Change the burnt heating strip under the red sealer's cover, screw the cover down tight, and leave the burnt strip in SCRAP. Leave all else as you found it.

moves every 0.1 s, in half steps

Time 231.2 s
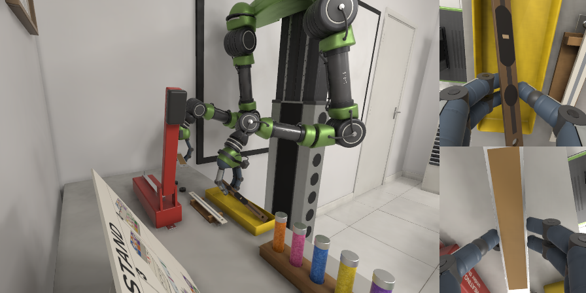C513 R457571484500600500595500531027t500478645i512522646m488521646e540531543 L510582425500600500417500444005t500511645i512490646m488489646e611529439

L502544507
L503540505
L501536504
L501524502
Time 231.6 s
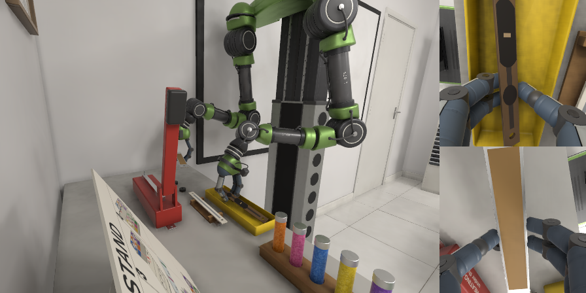C513 R457571484500600500595500531027t500478645i512522646m488521646e540531543 L510589425500600500417500444005t500511645i512490646m488489646e611529439

hold
hold
hold
L502502501499502502500t500501500i500499500
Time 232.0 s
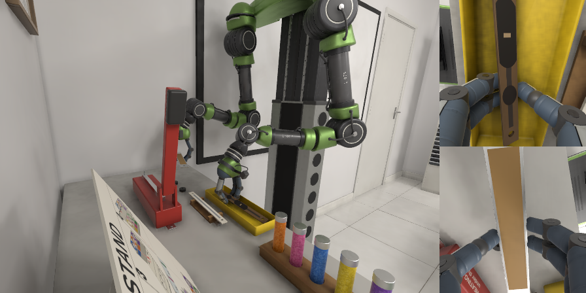C513 R457571484500600500595500531027t500478645i512522646m488522646e540531543 L510590425500600500417500444004t500511645i512490646m488489646e611529439

Lt500505501i500495501m500495501
Lt500513501i500487501m500487501
L500502500500500500500t500518500i500483500m500482500
L502502501t500517500i500484500m500483500
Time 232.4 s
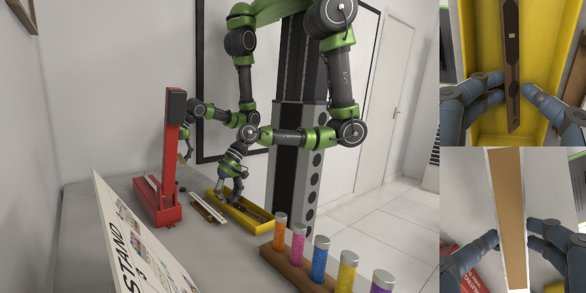C513 R457571484500600500595500531027t500478645i512522646m488521646e540531543 L510590426499600499416499445020t500519645i512482646m488482646e611529439

Lt500515500i500485500m500485500
L502502501501500498500t500518502i500483501m500483501
L504500501t500520502i500482501m500482501
L504484501t500521502i500482501m500481501
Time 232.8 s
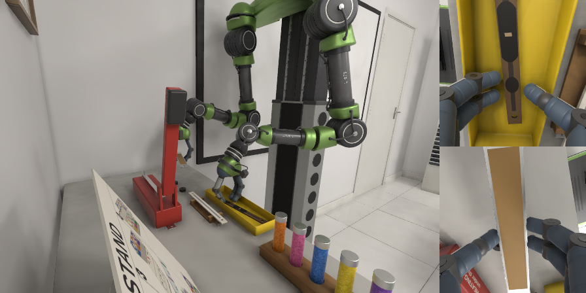C513 R457571484500600500595500531027t500478645i512522646m488521646e540531543 L510589425499600499417499445027t500522643i512478645m488478645e611529439

L502466501t500521502i500482501m500481501
L490456493t500521502i500482501m500481501
L469454479t500518502i500487501
L442466463t500498500i500502500m500501500
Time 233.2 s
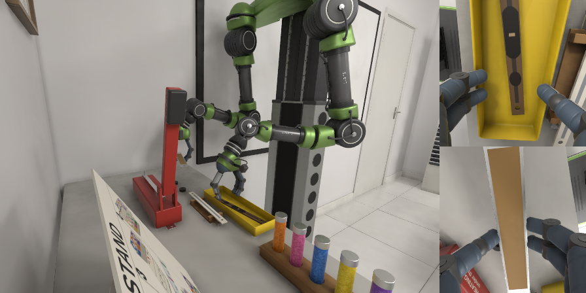C513 R457571484500600500595500531027t500478645i512522646m488521646e540531543 L509584425500600500417500445061t500540645i512461646m488462646e609530439

L422480451t500482498i500514499m500514499
L415490447t500473495i500520498m500520498
L418496450t500500501i500501501m500501501
L433498458t500506502i500498501m500498501
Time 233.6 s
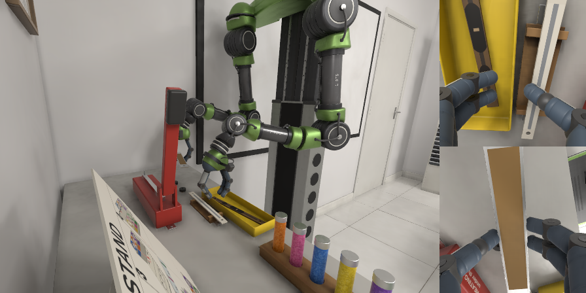C513 R457571484500600500595500531027t500478645i512522646m488521646e540531543 L497582417500600500417500445029t500522643i512475646m488475645e596532439

L449498467
L471500479
L486502490
L495504496
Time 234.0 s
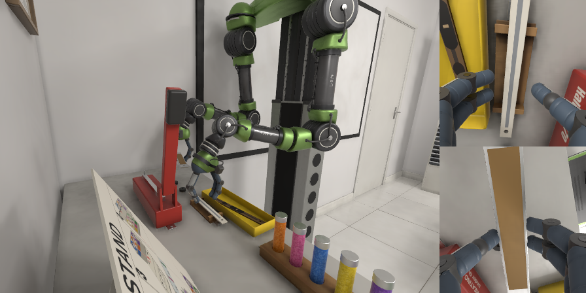C513 R457571484500600500595500531027t500478645i512522646m488521646e540531543 L490582413501600500416500445042t500530646i512471647m488471646e589533439

L500504500
hold
hold
hold
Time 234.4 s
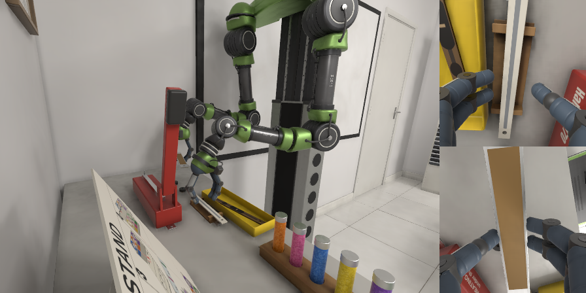C513 R457571484500600500595500531027t500478645i512522646m488521646e540531543 L490582413500600500416500445042t500530646i512471647m488471646e589533439

hold
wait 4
L506514502500502500500t500491500i500508500m500508500
L508530502t500488500i500512500m500511500
L510540503t500487500i500512500m500511500
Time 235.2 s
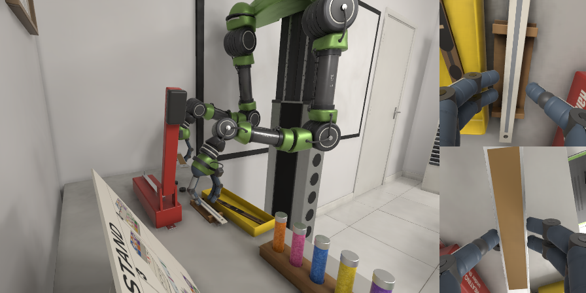C513 R457571484500600500595500531027t500478645i512522646m488521646e540531543 L490585413500600500416500446026t500521646i512479647m488478646e590533439

L506538502t500494500i500510500m500511500
L504526501t500495500i500505500m500505500
Lt500499500i500504500m500504500
Lt500493497i500504498m500503499
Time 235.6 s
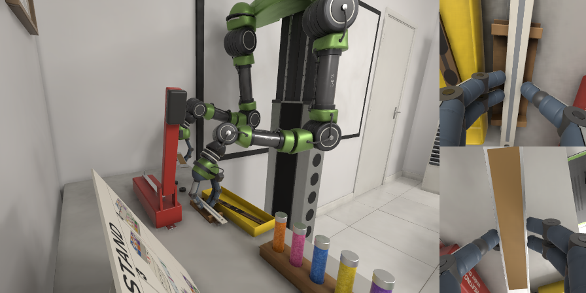C513 R457571484500600500595500531027t500478645i512522646m488521646e540531543 L491588413500600500416500446016t500518646i512484647m488484646e590533439

Lt500487494i500509496m500507497
Lt500483492i500512495m500511496
L502506501t500484493
L501484504t500485494i500513495
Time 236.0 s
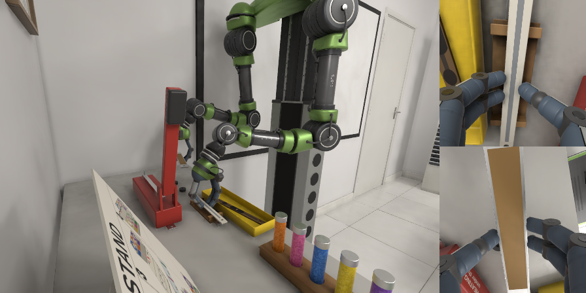C513 R457571484500600500595500531027t500478645i512522646m488521646e540531543 L491588413500600500416500446013t500515644i512484646m488484646e590533439

L493460509
L468442526t500488496i500512496
L437436547i500508497m500507497
L411438566t500488495i500507498m500506498
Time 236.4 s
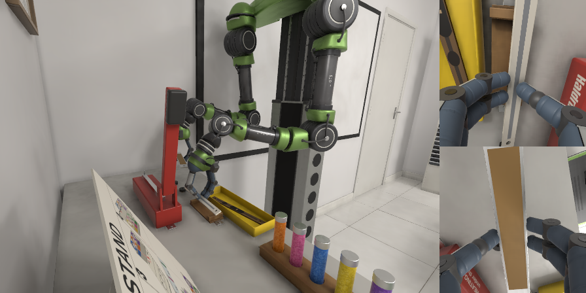C513 R457571484500600500595500531027t500478645i512522646m488521646e540531543 L485580417500600500416500446006t500512644i512489645m488489645e587533438

L397440579t500486494m500506498
L389442585
L386444582
L378450565i500508498m500507498
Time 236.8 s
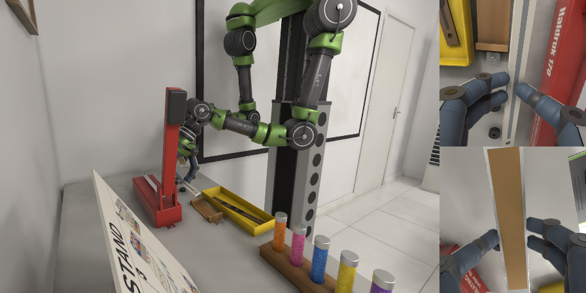C513 R457571484500600500595500531027t500478645i512522646m488521646e540531543 L468572429501600499416500446006t500512644i512488645m488488645e570532438

L374458541502498501500
L376472505
L386484476t500488495i500508497m500507498
L406494463t500489495i500507497m500506498
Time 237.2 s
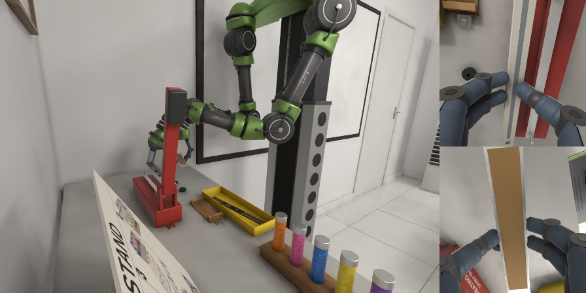C513 R457571484500600500595500531027t500478645i512522646m488521646e540531543 L450568431501600500416501445007t500512644i512488646m488488646e551527439

L429498464t500490495m500505498
L457502475t500491496i500505499
Lm500504499
L493502494499500502500t500490496m500507498
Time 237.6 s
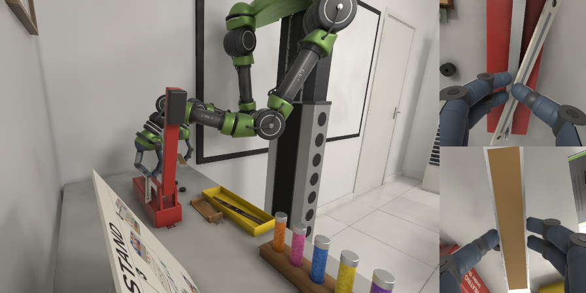C513 R457571484500600500595500531027t500478645i512522646m488521646e540531544 L442568427501600500416501445000t500505641i512491645m488490645e543524437

L501504498t500507503i500497501m500498501
Lm500496502
hold
hold
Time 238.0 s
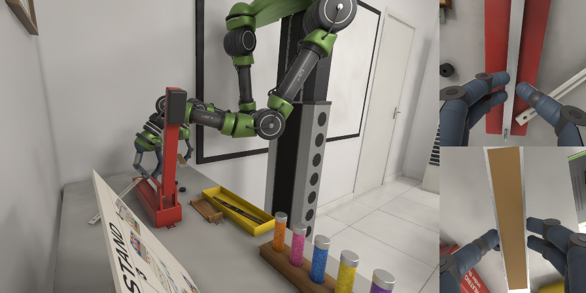C513 R457571484500600500595500531027t500478645i512522646m488521646e540531544 L442569427500600500416500445008t500513645i512488646m488487646e543524437

hold
hold
R502498501499500502500 L522486510
R502498501499500504500 L546474521
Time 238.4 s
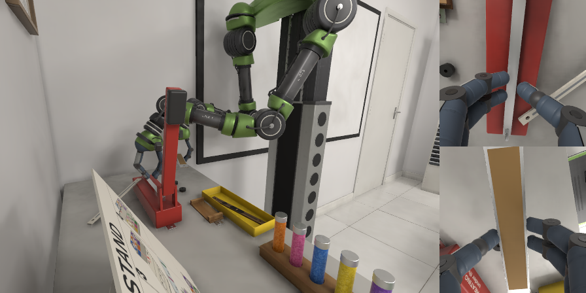C513 R457571484500600500595500531027t500478645i512522646m488521646e540531544 L443568427500600500416500445009t500513645i512488646m488487646e543524437

R502498501499500502500 L580466527
R504498501500500500500 L607464526
R504498499501500498500 L629466515
R505498495 L639466502500498500500
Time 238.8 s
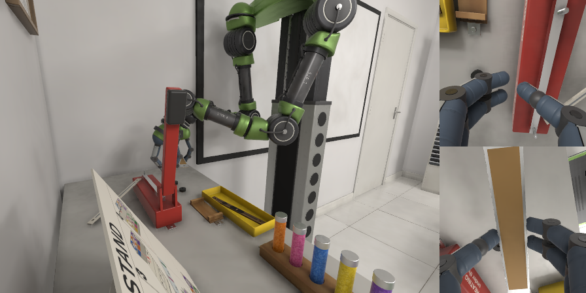C513 R457571484500600500595500531027t500478645i512522646m488521646e540531544 L458563431500600500416500445009t500513645i512488646m488487646e555529438

R515500477 L639470472501490498500
R528502452 L632472446501484498500
R543504423 L625476423501478498500
R555506401 L619480409500476500500
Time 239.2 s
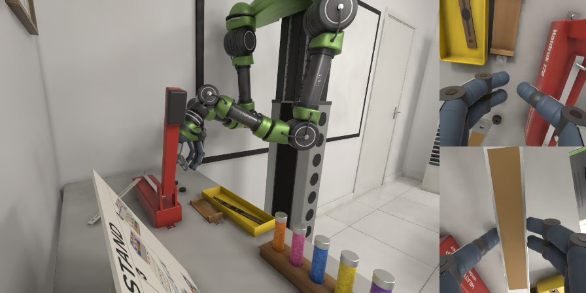C513 R461571477500600500595500531027t500478645i512522646m488521646e537531544 L478559423500600500421500439009t500513645i512488646m488487646e571532437

R562508389 L617480402500476500500
R567508382 L615482399498476499500
R571510381 L615480401499476498500
R571510379 L615482401499476498500
